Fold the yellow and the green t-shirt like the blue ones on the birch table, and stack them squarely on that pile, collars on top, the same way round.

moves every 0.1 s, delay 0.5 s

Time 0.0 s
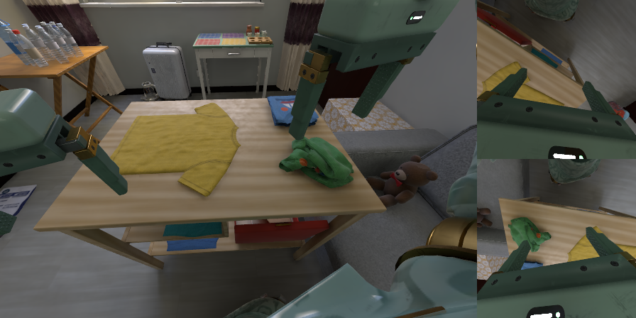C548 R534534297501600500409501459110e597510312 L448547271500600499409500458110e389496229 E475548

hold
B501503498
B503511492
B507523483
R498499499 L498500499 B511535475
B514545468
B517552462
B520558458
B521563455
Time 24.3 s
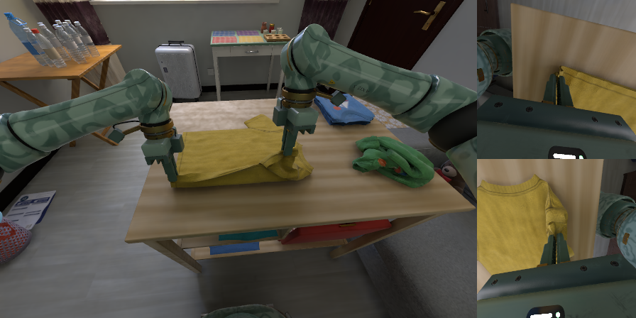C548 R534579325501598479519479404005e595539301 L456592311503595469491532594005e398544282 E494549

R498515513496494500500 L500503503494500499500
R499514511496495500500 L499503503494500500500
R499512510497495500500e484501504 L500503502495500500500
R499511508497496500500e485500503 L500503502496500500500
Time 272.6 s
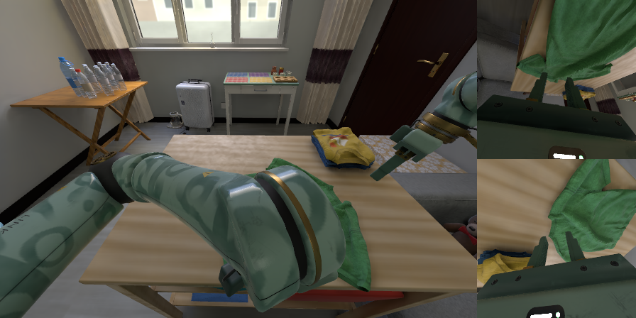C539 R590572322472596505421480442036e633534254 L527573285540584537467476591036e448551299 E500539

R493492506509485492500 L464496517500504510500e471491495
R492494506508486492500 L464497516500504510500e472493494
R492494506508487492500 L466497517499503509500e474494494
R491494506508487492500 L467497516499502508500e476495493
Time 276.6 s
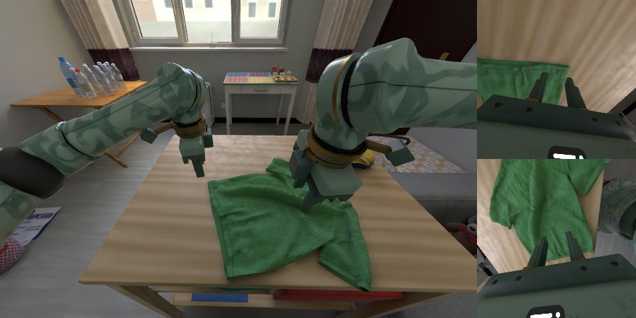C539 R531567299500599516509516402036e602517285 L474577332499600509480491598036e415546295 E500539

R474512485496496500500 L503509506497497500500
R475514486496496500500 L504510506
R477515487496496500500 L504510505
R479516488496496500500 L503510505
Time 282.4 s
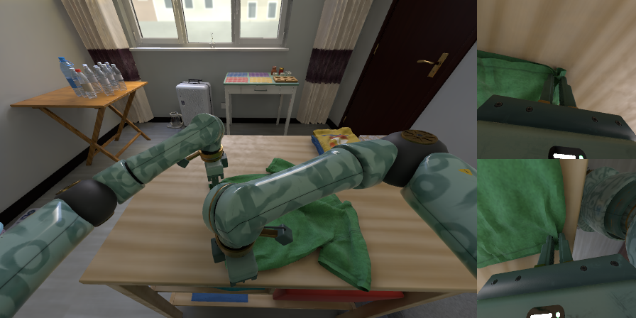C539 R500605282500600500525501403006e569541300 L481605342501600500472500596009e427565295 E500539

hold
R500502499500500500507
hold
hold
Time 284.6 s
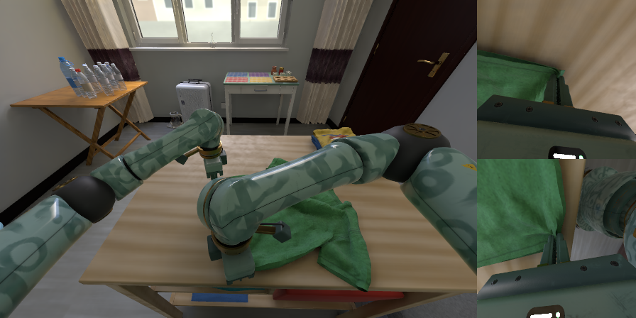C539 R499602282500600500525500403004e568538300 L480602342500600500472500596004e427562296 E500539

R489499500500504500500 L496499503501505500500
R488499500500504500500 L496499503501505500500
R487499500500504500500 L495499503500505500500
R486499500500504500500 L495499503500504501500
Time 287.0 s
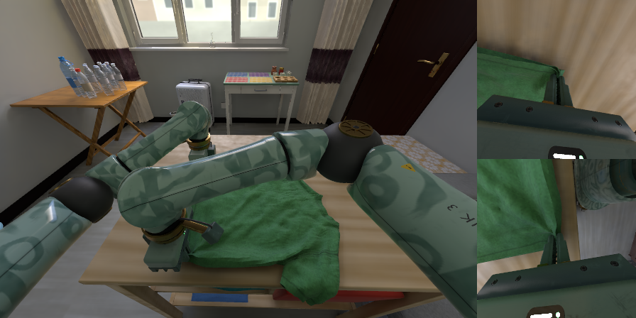C539 R471600285500600500501500400004e541535298 L471600349500600499499501600004e426563295 E500539

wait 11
B503503500
B506509500
B510514500
B513518500
B516521500
B517524500
B517524500
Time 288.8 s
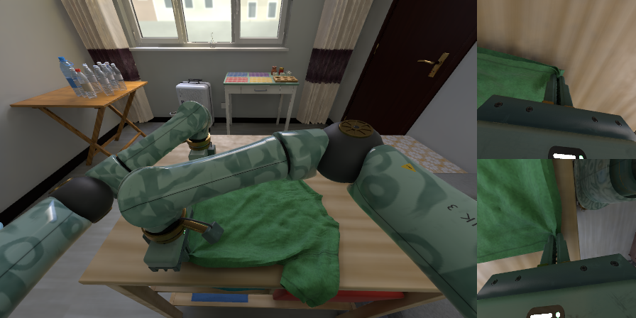C539 R471600286500600500501500400004e540535298 L471600349500600500499500600004e425563296 E500539

B517523500
B515521500
B513518500
B510513501
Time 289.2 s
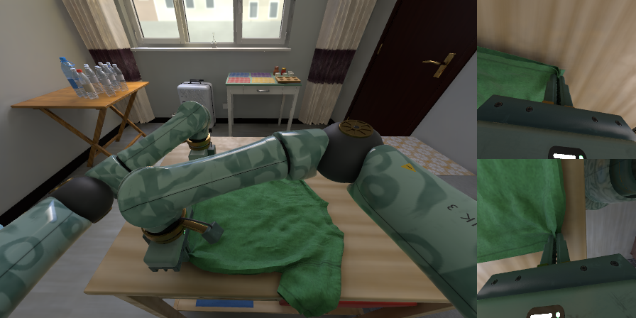C539 R471600285500600500501500400004e539535299 L471600349500600499499501600004e425563296 E500539

B506508501
hold
hold
hold
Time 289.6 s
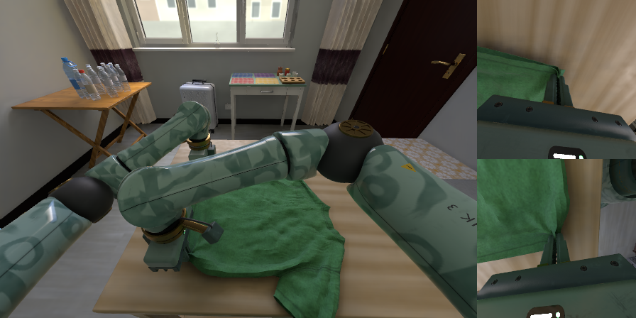C539 R471600285500600500501500400004e541535297 L471600349500600499499501600004e426563295 E500539

hold
hold
hold
R500501499
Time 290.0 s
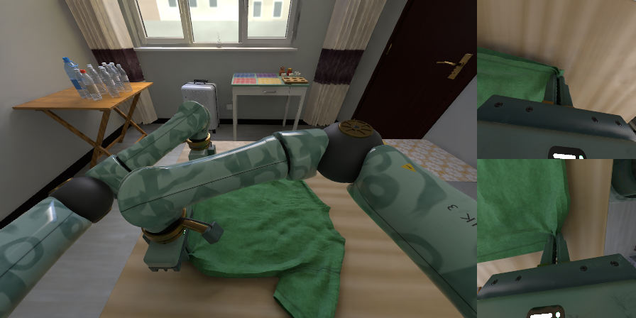C539 R471600285500600500501500400004e541535297 L471600349501600499499501600004e427563295 E500539

R500504499
R500507499
R500508498
R500507498
R500505498
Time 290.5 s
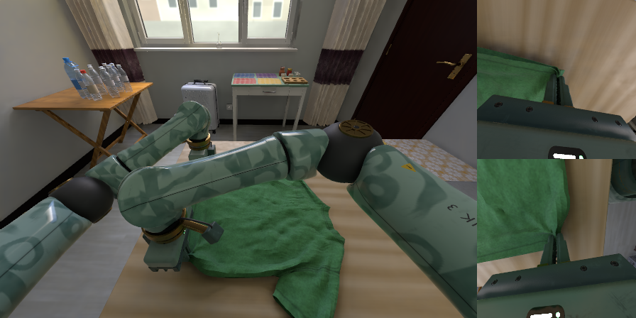C539 R471600285500600500501500400004e541535298 L471600349500600499499501600004e426563295 E500539

hold
R501501499
hold
hold
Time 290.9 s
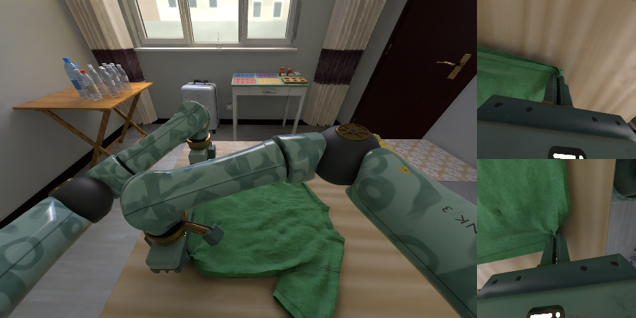C539 R471603285500600500501500400004e541537298 L471600349500600499499501600004e426563295 E500539

hold
R500500499500500500532
hold
hold
hold
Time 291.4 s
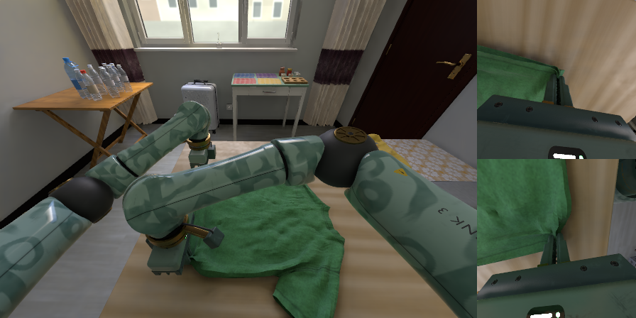C539 R471604285500600500501500400004e541538298 L471600349500600499499501600004e426563295 E500539

hold
hold
R500498499
R500493495
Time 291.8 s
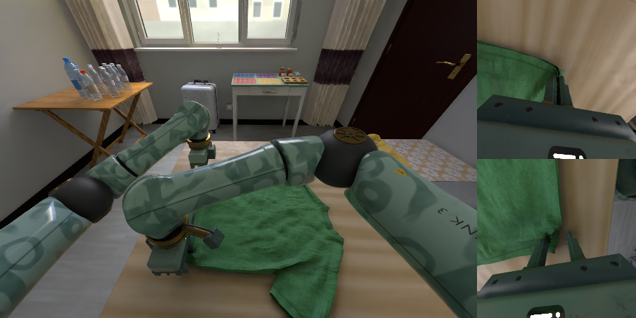C539 R471604285500600500501500400036e541538298 L471600349500600500499500600004e426563295 E500539

R501486491
R501481492
R502479496
R505478500
R509477502
R513477504
R515478506
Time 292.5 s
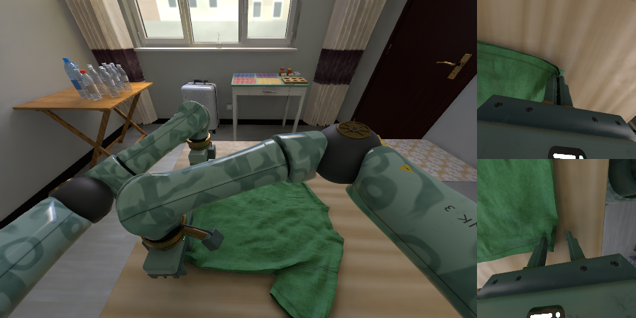C539 R471600283500600500501500400036e541536297 L471600349500600500499500600004e426563295 E500539

R518479508
R520480509
R523484511502498499500
R526487513504496499500
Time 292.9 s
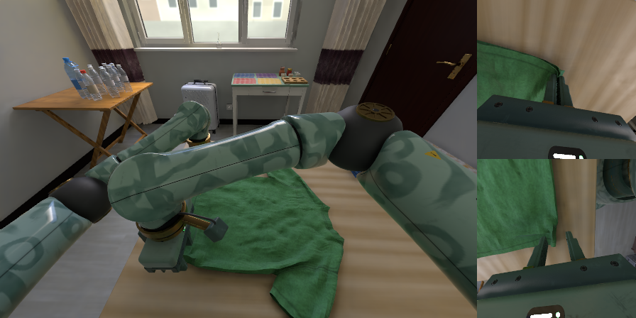C539 R475590284500600500501500400036e545527298 L471600349500600500499500600004e426563295 E500539

R527489516504496499500
R528490517504496499500e528498500
R528491518504496499500e529502500
R529492519504496499500e529502499
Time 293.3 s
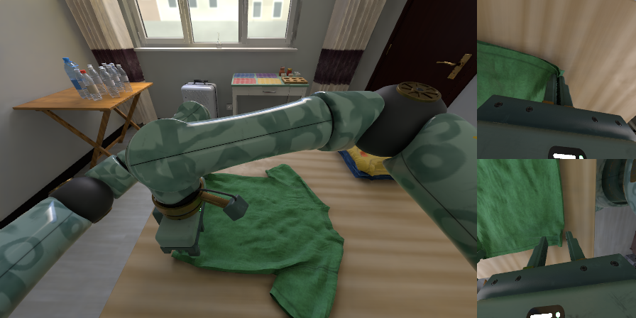C539 R482583287500600500501500400036e551523298 L471600349500600500499500600004e426563295 E500539

R529493521504496499500e530500497
R529493521504496499500e529501496
R529493521504496499500 L500499499
R528494522504496500500
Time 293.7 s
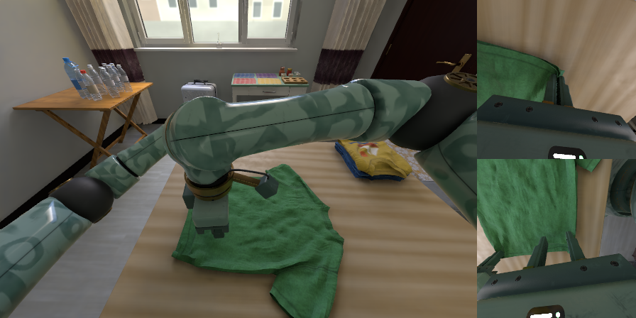C539 R493579294501600506507506400036e562520298 L471601349500600500499500600004e426563295 E500539

R528495524504496500500
R528496524504496499500
R528496524504496499500
R527496524504496499500
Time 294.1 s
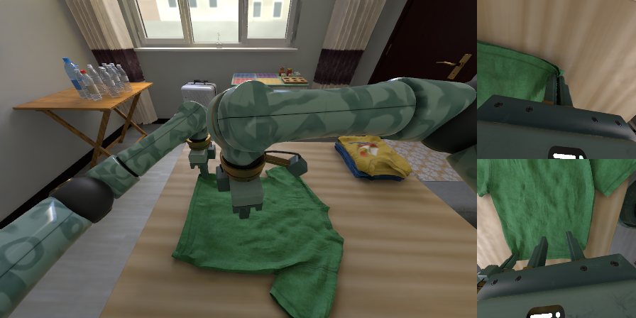C539 R505576303501599512513512402036e575521297 L471601349500600500499500600004e426563295 E500539

R526497525504496499500
R525498525504496499500
R524498525504496500500
R522499525503496500500
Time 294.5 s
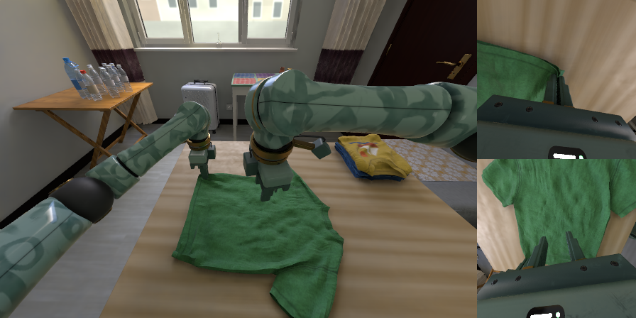C539 R517574313500598517519517403036e586524295 L471601349500600500499500600004e426563295 E500539

R521501525502495499500
R519503525501494498500
R518505524501494498500
R517506523501495499500
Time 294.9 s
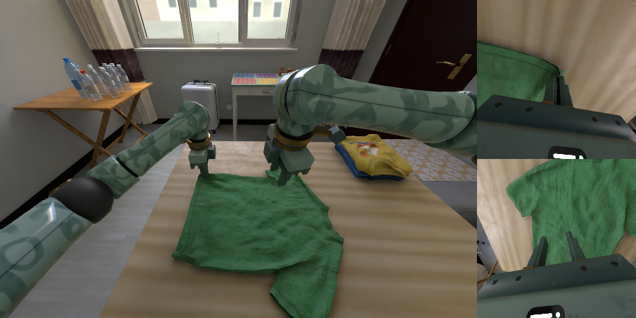C539 R528573323500597523525522406036e595528292 L471601349500600500499500600004e426563295 E500539

R516507522501495499500
R514508522500495499500
R512509521500495499500
R511509520501495499500
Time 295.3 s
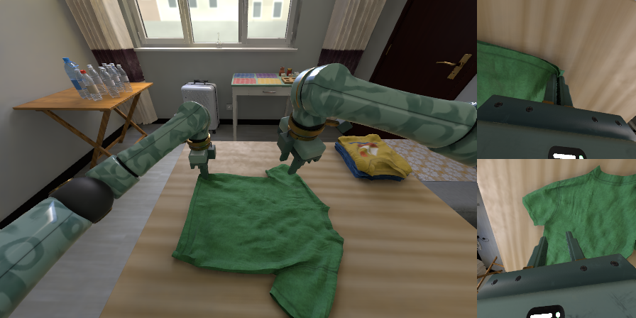C539 R536574334500597524533523408036e600533290 L471601349500600500499500600004e426563295 E500539

R510509518501496499500
R509508518501496499500
R508507517501497499500
R507506514500497499500
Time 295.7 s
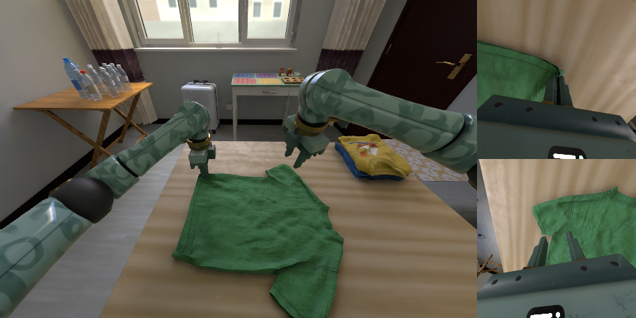C539 R543578344499597524540522411036e601538290 L471601349500600500499500600004e426563295 E500539

R504504508
hold
R500499500501500500500
hold
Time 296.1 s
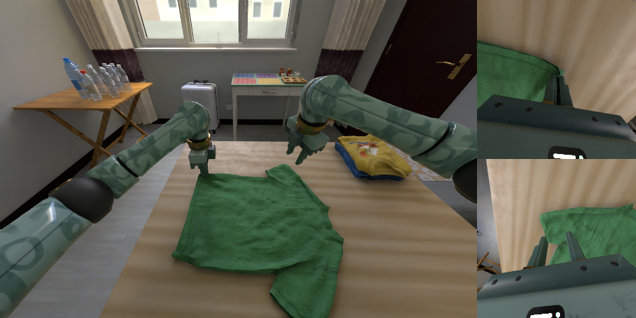C539 R547582352499597525546522414036e600542291 L471601349500600500499500600004e426563295 E500539

hold
R500500500
R499501501499500500500
R498503502497501500500
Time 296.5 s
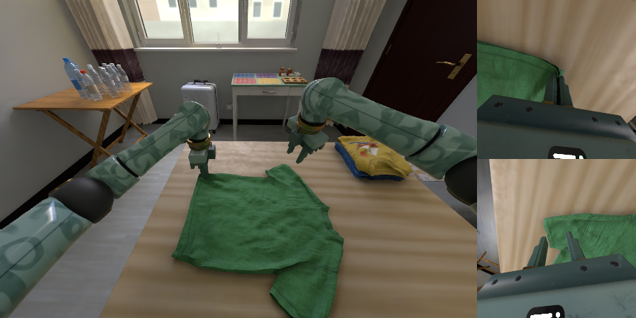C539 R549583355500597524547522415036e598544291 L471601349500600500499500600004e426563295 E500539

R497504503496501500500
R496505504496501500500
R496507505496501500500
R496509506495502500500
R496510506494502500500
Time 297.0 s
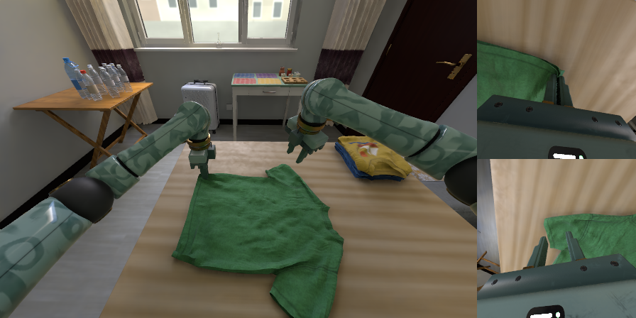C539 R549583355500597524547522415036e598544292 L471601349500600500499500600004e426563295 E500539

R495511506493502500500
R496513505493502500500
R497514504493502500500
R497514504493502501500
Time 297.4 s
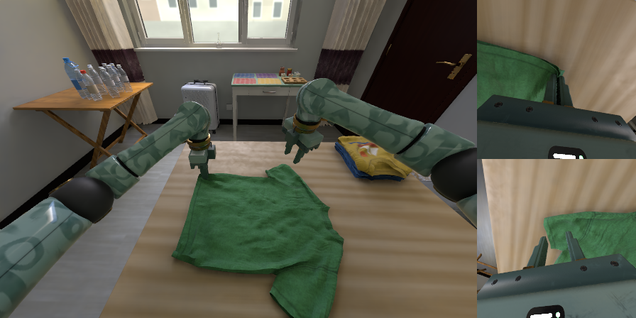C539 R547587358500598517546516412036e592544294 L471601349500600500499500600004e426563295 E500539

R497514504495501501500
R498514502497501500500
R499514501
R499515501
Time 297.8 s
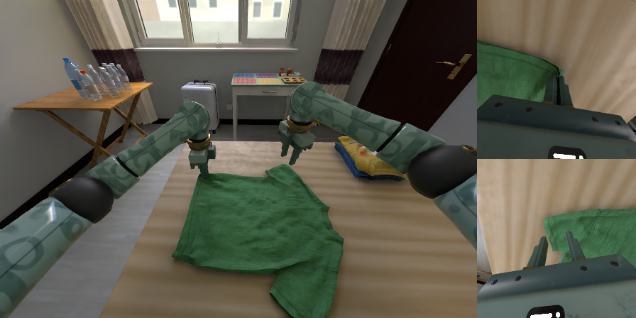C539 R545592360500600507543506410036e584546297 L471601349500600500499500600004e426563295 E500539

R499514501
R499511500
R500509500
R500508499
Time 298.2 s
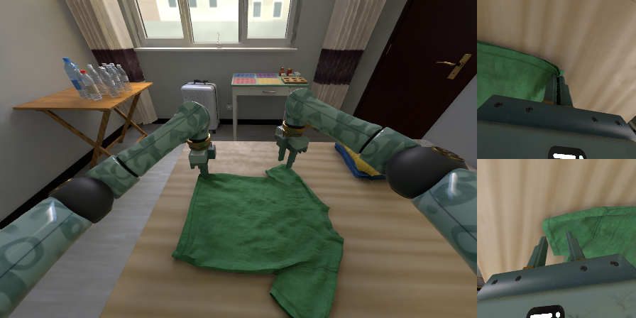C539 R544597361500600500542500409036e579547298 L471601349500600500499500600004e426563295 E500539

R500506499
R500503500
hold
hold
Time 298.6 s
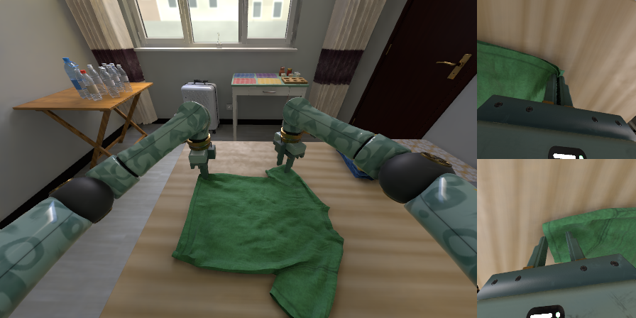C539 R544603362500600500541500409036e578550298 L471601349500600500499500600004e426563295 E500539

R500502499500500500497
hold
hold
R500502499500500500497
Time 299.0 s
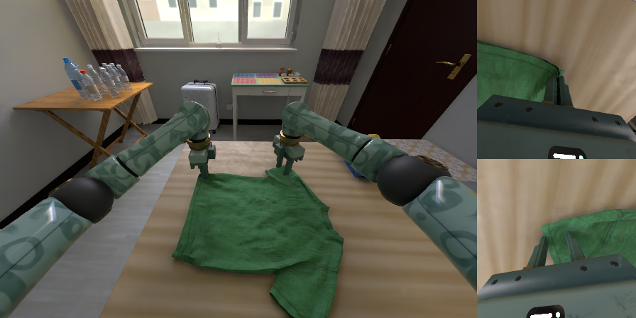C539 R544606362500600500541500409036e578552298 L471601349500600500499500600004e426563295 E500539

hold
R500502499499500500497
hold
R500502500500500500497
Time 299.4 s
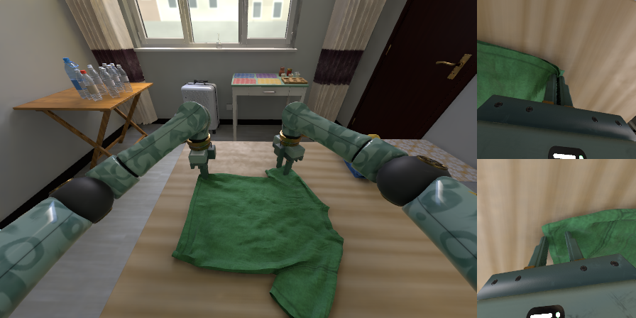C539 R544606362500600501541500409033e578552298 L471601349500600500499500600004e426563295 E500539

hold
R501502499500500500497
hold
R500502499500500500497
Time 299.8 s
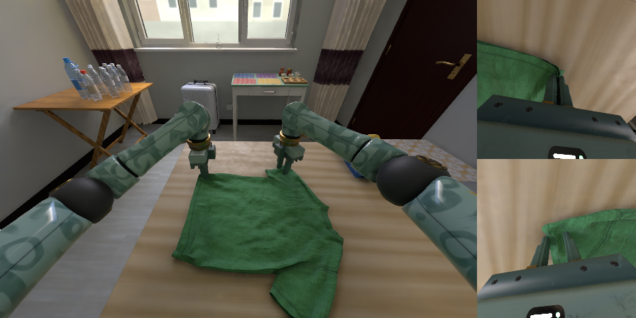C539 R544606362500600500541500409028e577552298 L471601349500600500499500600004e426563295 E500539

hold
R500502499500500500497
hold
R501502499499500500497
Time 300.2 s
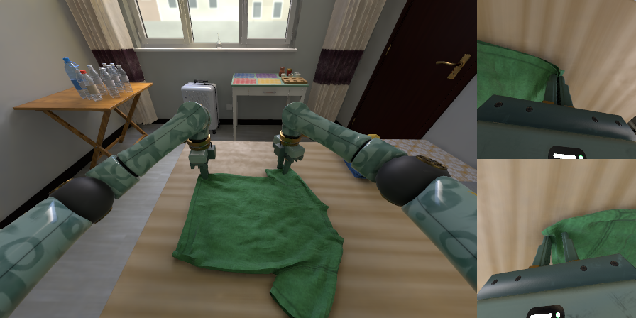C539 R544606362500600500542500409023e578552298 L471601349500600500499500600004e426563295 E500539

hold
R500502500500500500497
hold
R501502499500500500497
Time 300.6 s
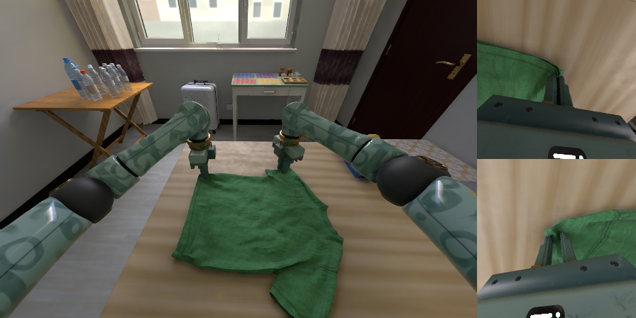C539 R544606362500600501542501409018e578552298 L471601349500600500499500600004e426563295 E500539

hold
R501502499500500500497
hold
R500502499500501500497
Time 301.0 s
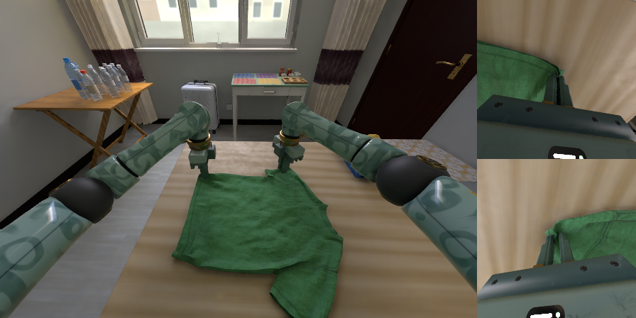C539 R544606362500600500542500409013e577552298 L471601349500600500499500600004e426563295 E500539

hold
hold
hold
hold
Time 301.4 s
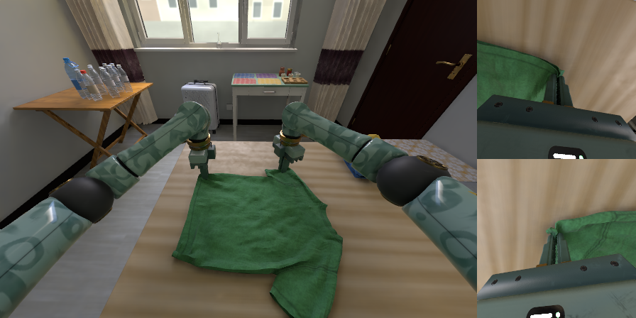C539 R544606362500600501542501409006e578552298 L471601349500600500499500600004e426563295 E500539

R500502499499500500507
hold
hold
hold
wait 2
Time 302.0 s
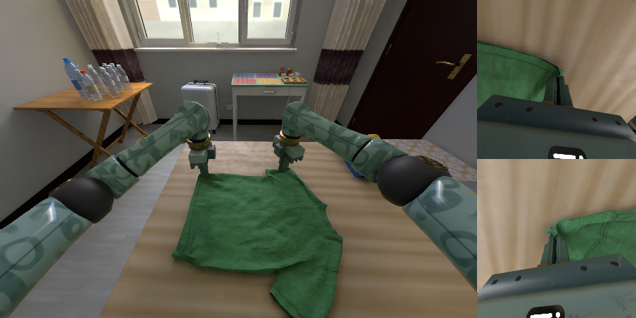C539 R544606362500600501541501409004e578552298 L471601349500600500499500600004e426563295 E500539

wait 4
R500500500500500500504
R500497500 L500499499501500500500
R500494500 L500499499502500500500
R500492501 L500499499502500500500
R500492502501499500500 L499499499503500500500
R499493502502499500500 L499500499503500500500
R499494503504499500500 L500500499503500500500
R499495505507499500500 L501499499504500500500
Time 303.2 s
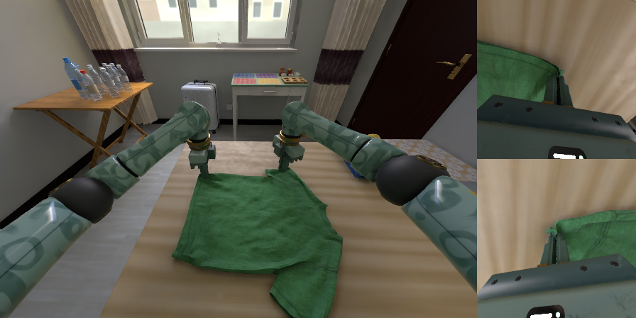C539 R544605362500600500541500409004e577551298 L471600349500600501499499600004e426563295 E500539

R498497506508498500500 L500499499504500500500
R497497507509497500500 L499499499504500500500
R497497508508498500500 L499499500503500500500
R497497508508498500500 L500499499503500500500
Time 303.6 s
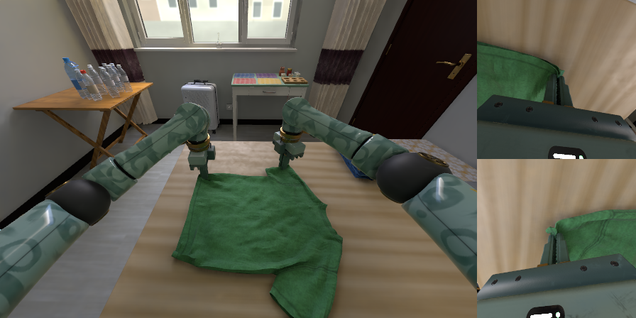C539 R544602363500600502542502409004e578550298 L471601349500600504499496600004e424565294 E500539

R496498508507498500500 L500500499503500501500
R496499507506498500500 L500500499503500500500
R497499506505499500500 L500499499502500500500
R498500505504499500500 L500499499
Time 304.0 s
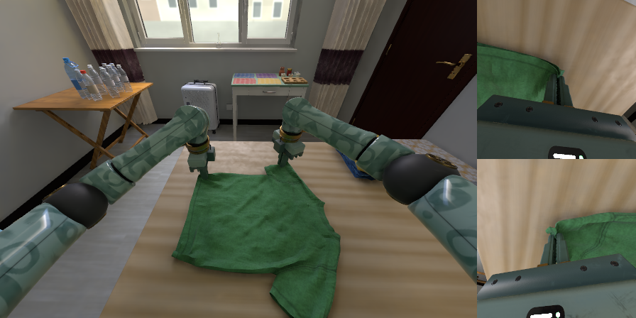C539 R543601366500599513545512411004e581551298 L471600348500599510499490599004e423566293 E500539

L500499499501500500500
R500500500501500500500
R500499499
hold
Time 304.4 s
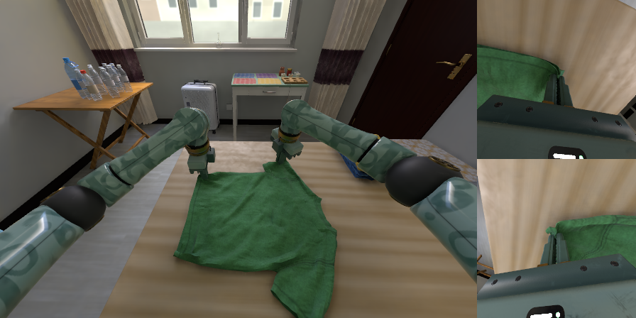C539 R542601369500598521547519414004e581552297 L471600348500599514499486599004e422567293 E500539

hold
R500497498500501500500
R500494497500502500500 L500498499501500500500
R501491497501502500500 L500497499
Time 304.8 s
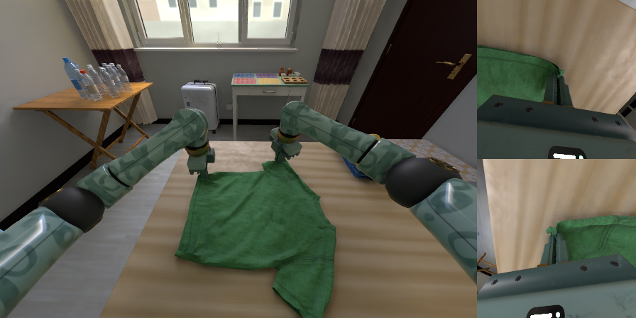C539 R541601371499597525548522415004e581552297 L471600348500599515499485599004e421567293 E500539

R501490496501503501500 L500497499502500500500
R500488495501504501500 L500497498502501500500
R500487494501504501500 L500497498502501500500
R500487492501504501500 L499497498502500500500
R501487491501504502500 L500497497503500500500
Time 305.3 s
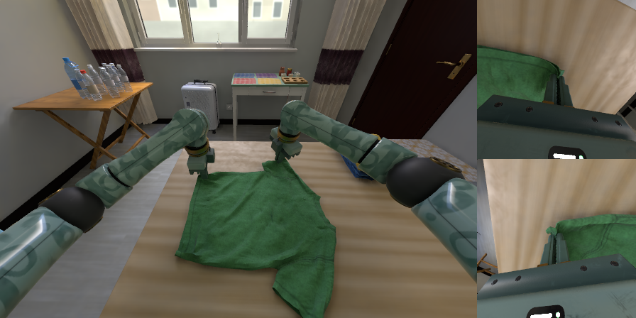C539 R541600370500597525546522414004e582552297 L471600348500599515499485599004e421567293 E500539

R501486490501505502500 L500496497503500500500
R500486489501506501500 L500496497503500500500
R500487487501506501500 L500496496503500500500
R500487486501506502500 L500497496503500500500
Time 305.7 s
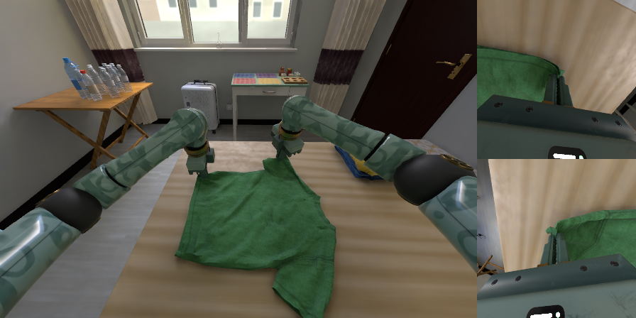C539 R541595368500596527542524412004e584550297 L471599348500598518500482598004e420567292 E500539

R501488484502507502500 L500497496503500500500
R501488483502507502500 L500496495504500500500
R501489480502508503500 L499496494505500500500
R501489477502508503500 L499496494505500500500
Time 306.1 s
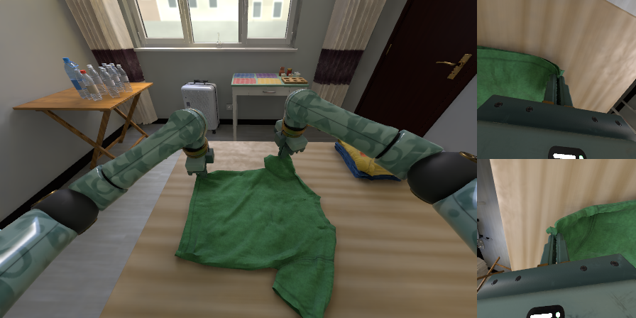C539 R541590364500596528535527410004e589547296 L471598347500598522499478598004e418568292 E500539

R501490474502508503500 L499496494506500500500
R501491473503508503500 L500496494506500500500
R500493473503509503500 L500498493506500501500
R500496473502509503500 L500499493505500500500
